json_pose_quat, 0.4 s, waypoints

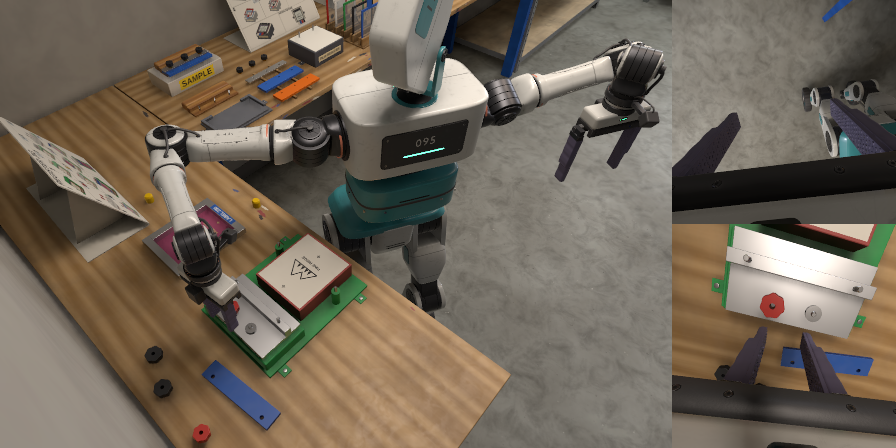R 298 -519 111, 0 0 -100, 82 58 0, 48. L 279 349 289, 0 0 -100, 0 -100 0, 128. Base. Camera 888 -417 1026, -64 18 -75, 29 96 -2
{"right": {"position": [0.298, -0.519, 0.111], "rotation": [0.002, -0.459, -0.888, -0.002], "gripper": 0.048}, "left": {"position": [0.279, 0.349, 0.289], "rotation": [0.000, 1.000, 0.000, 0.000], "gripper": 0.128}, "base": [0.000, 0.000, 0.000]}

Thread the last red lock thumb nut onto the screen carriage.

{"right": {"position": [0.338, -0.537, 0.111], "rotation": [-0.002, -0.197, -0.980, 0.001], "gripper": 0.056}}
